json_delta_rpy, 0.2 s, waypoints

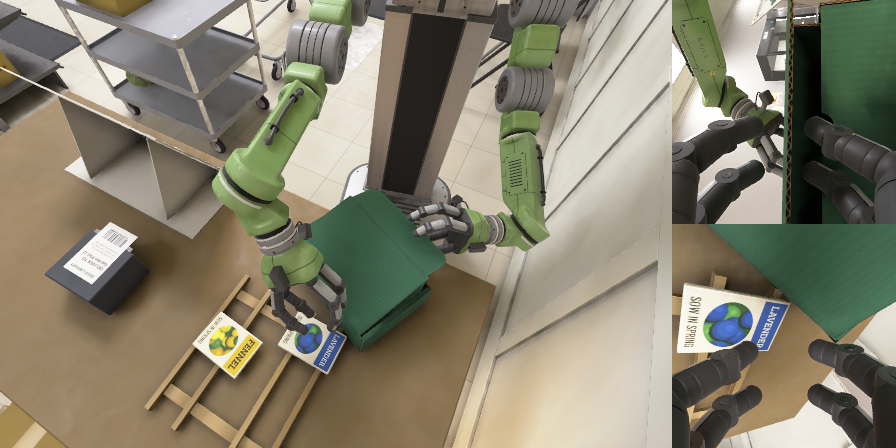R 727 -102 886, 37 46 -81, -19 89 42, 35, tips 19 -25 147, 18 25 147, -18 25 146, -18 -25 147. L 522 29 881, 38 -91 18, 15 -13 -98, 28, tips 19 22 147, 18 -22 146, -18 -22 147, -18 22 147. Base. Camera 902 -30 1460, -53 -13 -84, -24 97 0

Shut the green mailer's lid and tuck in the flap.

{"right": {"position": {"x": 0.0, "y": 0.1, "z": 0.0}, "thumb": {"thumb_x": 0.0, "thumb_y": 0.1, "thumb_z": 0.1}, "index": {"index_x": 0.0, "index_y": -0.1, "index_z": 0.1}, "middle": {"middle_x": 0.0, "middle_y": -0.1, "middle_z": 0.5}, "ring": {"ring_x": 0.0, "ring_y": -0.4, "ring_z": 0.3}}, "left": {"position": {"x": 5.5, "y": -6.1, "z": 1.6}, "rotation": {"roll": 0.1, "pitch": 0.1, "yaw": 0.2}, "grip": 0.17, "thumb": {"thumb_x": 0.0, "thumb_y": -3.8, "thumb_z": -0.5}, "index": {"index_x": 0.0, "index_y": 4.0, "index_z": -0.5}, "middle": {"middle_x": 0.0, "middle_y": 4.5, "middle_z": -0.5}, "ring": {"ring_x": 0.0, "ring_y": -4.5, "ring_z": -0.5}}}
